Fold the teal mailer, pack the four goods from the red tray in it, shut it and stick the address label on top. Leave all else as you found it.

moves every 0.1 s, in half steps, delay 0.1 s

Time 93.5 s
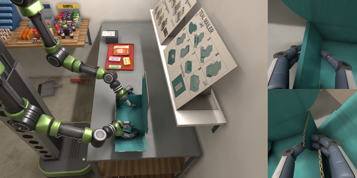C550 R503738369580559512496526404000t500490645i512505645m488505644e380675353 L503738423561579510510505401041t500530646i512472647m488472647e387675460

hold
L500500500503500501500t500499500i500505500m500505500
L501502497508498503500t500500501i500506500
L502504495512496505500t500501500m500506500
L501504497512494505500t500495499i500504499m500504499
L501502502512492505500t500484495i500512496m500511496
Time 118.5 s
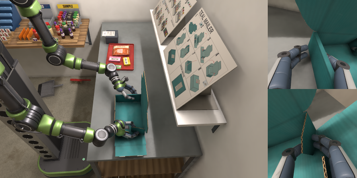C550 R506740369581558510493527404000t500492644i512506645m488508645e382675353 L503733430579552468475480405026t500523645i512481647m488480647e384675463

L500526504
L500526504
hold
Lt500495500
hold
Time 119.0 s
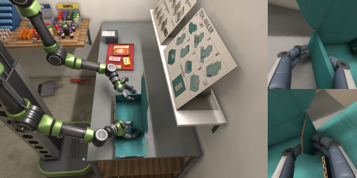C550 R506740369581558510493527404000t500492644i512506645m488508645e382675353 L503734430578554468476479405027t500524645i512481647m488480647e385675463

hold
L499524507504498494500t500495500
L499524507504494494500
L500528509503492492500t500495499
L499532507
L499534507
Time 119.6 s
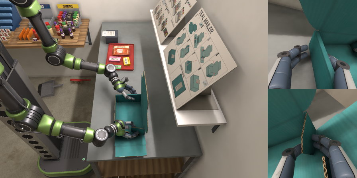C550 R506740369581558510493527404000t500492644i512506645m488508645e382675353 L503734431579554471480478404028t500525646i512481647m488480647e383675463

L500536504504500494500
L501536506
hold
hold
L500518504504502494500t500497500i500504500m500505500
